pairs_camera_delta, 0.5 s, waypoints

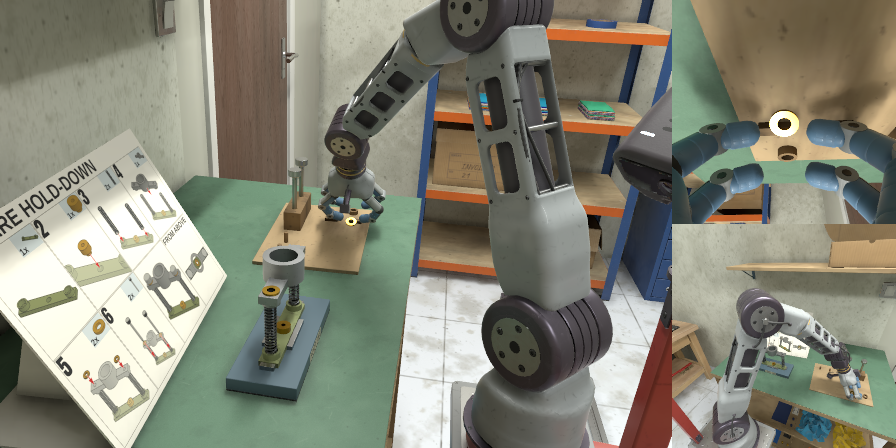R 36 -23 1258, 4 57 82, -99 -9 12, 32, tips 18 -24 131, 18 24 131, -18 24 131, -18 -24 131. Base. Camera 533, 3 -91 -42

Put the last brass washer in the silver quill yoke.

position x=+1 y=+5 z=+7 rotation rx=+0.0 ry=+0.0 rz=+0.0 grip=-5 thumb thumb_x=+0 thumb_y=+4 thumb_z=+0 index index_x=+0 index_y=-4 index_z=+0 middle middle_x=+0 middle_y=-4 middle_z=+0 ring ring_x=+0 ring_y=+4 ring_z=+0 | base forward=+0 left=+0 turn_left=+0.0
